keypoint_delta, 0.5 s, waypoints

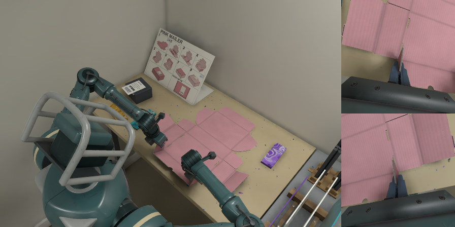R 123 1033 630, 20 95 24, 67 5 -74, 3. L -41 1031 805, 25 95 20, 71 -4 -70, 3. Base. Camera 1089, 0 71 70, 100 -1 0

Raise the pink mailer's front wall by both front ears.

R570509568378491376372489382 L570512570368491383374489376 B500500500
